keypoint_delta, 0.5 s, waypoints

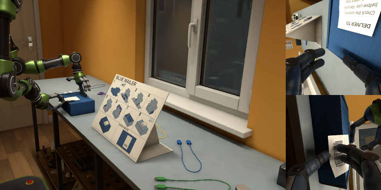R -466 473 1428, 64 30 71, 26 -95 18, 12, tips 0 -12 145, 12 14 146, -12 20 145. L -334 424 1513, 48 58 -66, -32 82 48, 34, tips 0 27 145, 12 -24 147, -12 -24 147. Base. Camera 533, 1 28 96, 100 -2 0

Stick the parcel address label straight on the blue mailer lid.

R513510508501495501496518497t500504499i500496500m500496501 L474506482491515506504485490t500518502i500500500m500500500 B500500500
